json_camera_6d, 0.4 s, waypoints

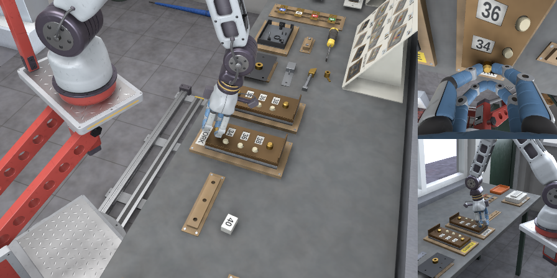R 8 -33 1098, -26 65 71, -6 72 -69, 12, tips 18 -14 146, 18 14 146, -18 4 145, -18 -5 145. Base. Camera 830, 1 -69 -72
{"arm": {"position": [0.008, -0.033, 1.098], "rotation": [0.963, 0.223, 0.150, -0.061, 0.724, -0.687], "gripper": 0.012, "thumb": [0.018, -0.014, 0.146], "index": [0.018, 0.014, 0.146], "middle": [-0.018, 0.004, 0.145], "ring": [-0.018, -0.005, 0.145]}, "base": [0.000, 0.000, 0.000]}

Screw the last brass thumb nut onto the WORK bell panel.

{"arm": {"position": [0.010, -0.037, 1.101], "rotation": [0.854, 0.506, -0.118, -0.464, 0.640, -0.612], "gripper": 0.000, "thumb": [0.018, 0.023, 0.121], "index": [0.018, -0.033, 0.108], "middle": [-0.018, -0.040, 0.105], "ring": [-0.018, 0.040, 0.105]}, "base": [0.000, 0.000, 0.000]}
